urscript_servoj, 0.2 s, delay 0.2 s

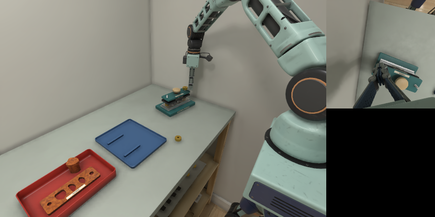R joints 31 50 -7 75 6 56 116, 521 -345 110, -1 0 -100, -43 90 1, 0. Torso joints 432. Base. Camera 98 471 514, 51 -68 -52, -80 -61 1
servoj([0.5372, 0.8705, -0.1190, 1.3148, 0.1046, 0.9724, 2.0177])
rq_move(255)
set_torso([0.432])
set_base([0.000, 0.000, 0.0000])

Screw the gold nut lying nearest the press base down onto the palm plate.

servoj([0.4770, 0.8674, -0.1233, 1.3238, 0.1087, 0.9686, 2.0715])
set_base([0.000, 0.000, -0.0006])
